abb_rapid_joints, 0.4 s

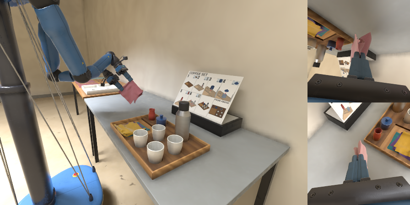R joints -41 19 96 -45 -105 -111, 535 -25 1070, 48 -49 -73, -71 -71 0, 2. L joints -15 -9 114 24 -65 -33, 483 24 994, 52 -52 -68, 71 70 1, 2. Torso joints 798. Base. Camera 88 -1037 1233, 52 80 -30, 84 -54 2
T_ROB_R: MoveAbsJ [-40.8,19.4,95.6,-45.2,-105.4,-110.6], vmax, fine, tool0;
T_ROB_R: g_MoveTo 2.2;
T_ROB_L: MoveAbsJ [-14.8,-8.7,114.2,23.9,-64.8,-32.9], vmax, fine, tool0;
T_ROB_L: g_MoveTo 1.9;
Set_torso [797.7];
Set_base [0.0,0.0,0.0];

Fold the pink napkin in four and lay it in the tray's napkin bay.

T_ROB_R: MoveAbsJ [-40.8,19.5,95.5,-45.3,-105.3,-110.6], vmax, fine, tool0;
T_ROB_R: g_MoveTo 0.8;
T_ROB_L: MoveAbsJ [-14.8,-8.7,114.1,23.9,-64.9,-33.0], vmax, fine, tool0;
T_ROB_L: g_MoveTo 0.0;
Set_base [-37.8,-84.1,0.0];
